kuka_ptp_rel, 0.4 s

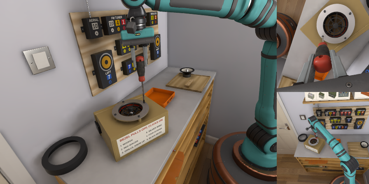R joints -31 7 72 0 100 92, 621 337 1141, 0 0 -100, 87 49 0, 30. Camera 377 824 1301, 43 -78 -46, -90 -43 -10

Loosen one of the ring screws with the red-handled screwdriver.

PTP_REL {A1 -0.04, A2 0.23, A3 -0.29, A4 0.21, A5 0.27, A6 -46.68}
GRIP(21.0)
